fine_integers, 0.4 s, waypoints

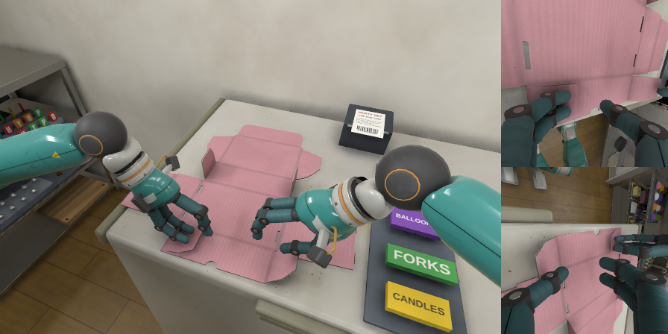R 460 -110 864, 0 61 -79, -1 79 61, 40, tips 0 -30 146, 12 27 146, -12 27 146. L 457 44 816, 1 -54 -84, 1 -84 54, 37, tips 0 29 145, 12 -25 146, -12 -25 146. Base. Camera 193 -158 1269, 70 24 -68, 32 -95 0
46043,-10987,86450,-162,29677,10199,3971,0,-2960,14574,1152,2721,14638,-1151,2722,14637,45731,4352,81609,25711,214,116,3697,0,2898,14509,1151,-2534,14609,-1152,-2485,14614,0,0,0

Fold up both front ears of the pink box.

46237,-15377,84899,-184,29765,10247,4062,0,-2968,14590,1151,2806,14661,-1151,2806,14661,45702,4137,80478,25621,178,-63,4888,0,2924,14514,1151,-3811,14890,-1151,-3485,14814,-18,-62,-7
